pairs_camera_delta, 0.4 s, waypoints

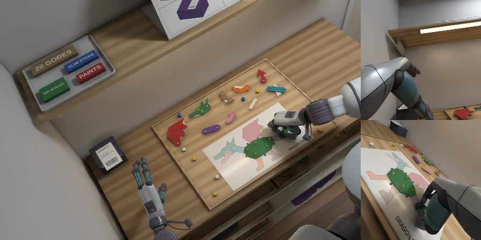R 433 59 1561, 15 54 83, -82 -41 41, 9, tips 25 37 133, 27 77 135, 9 55 82. L -103 206 1376, -2 -54 84, 54 70 46, 119, tips 22 14 152, 30 -130 154, 6 -130 154. Base. Camera 1402, -16 -54 -83

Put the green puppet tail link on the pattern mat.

R: position x=+0 y=+0 z=+1 rotation rx=+0.0 ry=-0.1 rz=+0.0 grip=+1 thumb thumb_x=+0 thumb_y=-1 thumb_z=+0 index index_x=+0 index_y=+1 index_z=+0 middle middle_x=+0 middle_y=+0 middle_z=+0 | L: position x=+0 y=+0 z=+0 index index_x=+0 index_y=+0 index_z=+0 middle middle_x=+0 middle_y=+0 middle_z=+0 | base forward=+0 left=+0 turn_left=+0.0
